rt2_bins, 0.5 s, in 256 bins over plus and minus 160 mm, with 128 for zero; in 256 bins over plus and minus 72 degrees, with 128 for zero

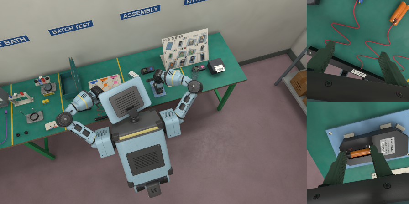R 477 -273 59, 1 0 -100, 100 -1 1, 44. L 461 208 84, 3 1 -100, 27 -96 0, 80. Base. Camera -466 37 1733, 44 -12 -89, -29 -96 -1

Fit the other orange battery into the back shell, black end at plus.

0 127 128 120 128 120 128 162 128 128 128 128 128 128 70 128 128 128
